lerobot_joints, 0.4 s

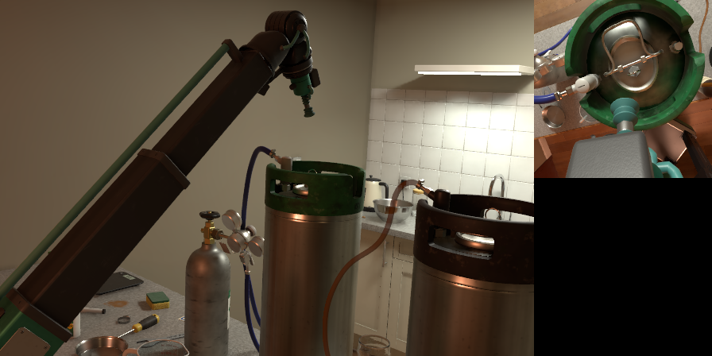R joints 51 134 287 250 4 -107 1, 573 -626 748, 34 -32 -88, -76 -65 -6, 40. Torso joints 616. Camera -638 -513 797, 99 -2 -15, -2 -100 4
{"j1.pos": 51.0, "j2.pos": 134.4, "j3.pos": 287.0, "j4.pos": 250.4, "j5.pos": 4.0, "j6.pos": -106.7, "j7.pos": 1.1, "grip.pos": 100, "t1.pos": 615.9}

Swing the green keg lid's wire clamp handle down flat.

{"done": true}
